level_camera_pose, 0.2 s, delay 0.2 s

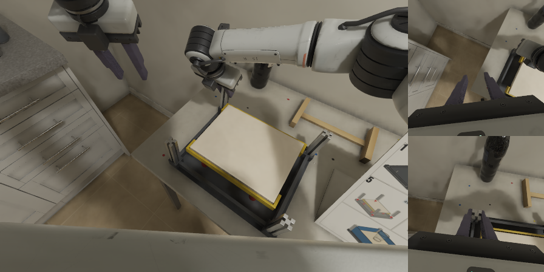R 77 428 471, 31 85 42, 81 0 -59, 24. L -177 282 375, 2 96 29, 100 0 -5, 50. Base. Head 3 56. Camera 1331, 0 83 56, 100 0 0
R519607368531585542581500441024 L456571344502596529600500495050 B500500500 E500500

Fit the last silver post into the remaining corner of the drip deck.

R519607368531585542581500441051
